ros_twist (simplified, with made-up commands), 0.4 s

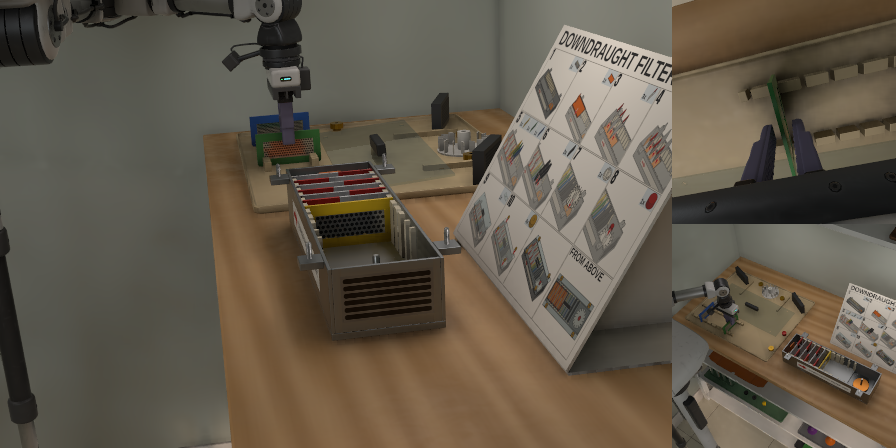R 633 152 854, 1 1 -100, 0 100 1, 20. Base. Camera 483 -1541 1232, 12 94 -30, 99 -15 -6

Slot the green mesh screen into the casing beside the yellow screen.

twist: {linear: {x: -0.002, y: 0.000, z: -0.003}, angular: {x: 0.00, y: 0.00, z: 0.00}}
gripper: {position: 0.000}
cmd_vel: {linear: {x: 0.000, y: 0.000}, angular: {z: 0.000}}
